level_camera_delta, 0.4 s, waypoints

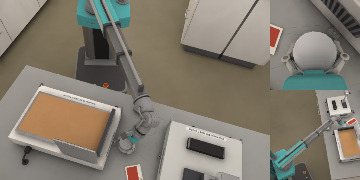R 45 979 302, -53 77 -35, -56 0 83, 65. Camera 1010, 8 85 53, 100 -10 0

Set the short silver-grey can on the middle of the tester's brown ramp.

R500396500498500502488
